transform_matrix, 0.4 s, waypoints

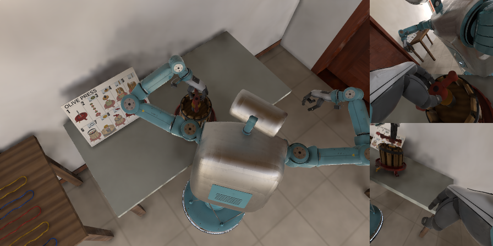R 461 -321 946, -26 22 -94, 64 77 1, 14, tips 15 26 124, 15 67 125, 6 44 74. L 326 257 1008, -13 -2 -99, -11 99 -1, 31, tips 16 -24 124, 22 -71 125, 4 -68 125. Base. Camera -347 159 2107, 42 10 -90, 25 -97 1
right matrix: -0.723 0.640 -0.261 0.461 0.600 0.768 0.224 -0.321 0.344 0.005 -0.939 0.946; gripper: 0.014; thumb: 0.015 0.026 0.124; index: 0.015 0.067 0.125; middle: 0.006 0.044 0.074
left matrix: -0.985 -0.108 -0.135 0.326 -0.106 0.994 -0.022 0.257 0.136 -0.007 -0.991 1.008; gripper: 0.031; thumb: 0.016 -0.024 0.124; index: 0.022 -0.071 0.125; middle: 0.004 -0.068 0.125
base: 0.000 0.000 0.000

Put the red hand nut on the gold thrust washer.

right matrix: -0.723 0.640 -0.261 0.461 0.600 0.768 0.224 -0.321 0.344 0.006 -0.939 0.946; thumb: 0.016 0.027 0.124; middle: 0.006 0.044 0.075
left matrix: -0.985 -0.109 -0.133 0.326 -0.107 0.994 -0.021 0.257 0.135 -0.007 -0.991 1.004; gripper: 0.016; thumb: 0.018 -0.042 0.119; index: 0.021 -0.056 0.121; middle: 0.004 -0.066 0.124
